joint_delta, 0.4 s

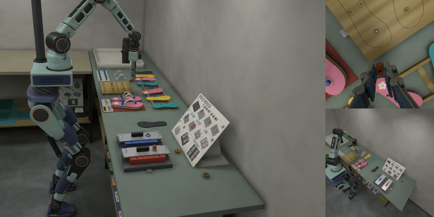R joints -28 40 -9 100 8 40 34, 506 182 856, 1 0 -100, 33 94 0, 16. Torso joints 351. Base. Camera 109 -1831 1559, 27 87 -41, 96 -26 8

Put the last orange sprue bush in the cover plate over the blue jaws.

R603464495572499469406492 B500500500
